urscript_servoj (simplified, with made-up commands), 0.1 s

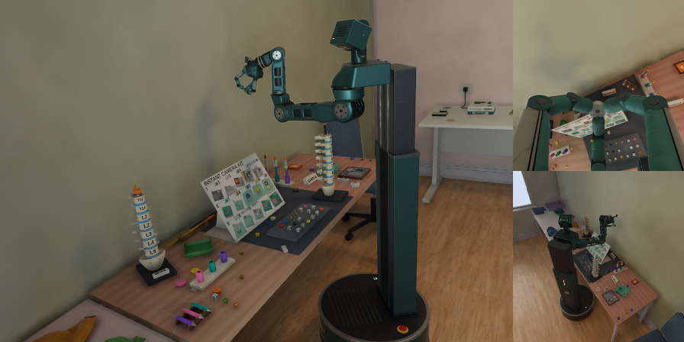R joints 46 79 106 33 -112 164, 499 -326 582, 47 -32 -82, -87 -4 -49, 18, tips 0 -18 135, 15 8 134, -15 9 135. Torso joints 610. Base. Camera 472 1585 841, 1 -94 -33, -99 3 -12
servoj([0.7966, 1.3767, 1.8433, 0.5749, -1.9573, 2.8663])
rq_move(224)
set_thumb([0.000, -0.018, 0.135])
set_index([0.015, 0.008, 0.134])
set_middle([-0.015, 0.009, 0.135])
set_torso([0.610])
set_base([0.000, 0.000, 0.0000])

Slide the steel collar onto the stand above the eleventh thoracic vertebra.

servoj([0.7792, 1.3154, 1.7575, 0.5428, -1.9704, 2.8670])
rq_move(249)
set_thumb([0.000, -0.013, 0.132])
set_index([0.010, 0.005, 0.131])
set_middle([-0.009, 0.005, 0.131])
set_base([0.000, 0.000, -0.0001])
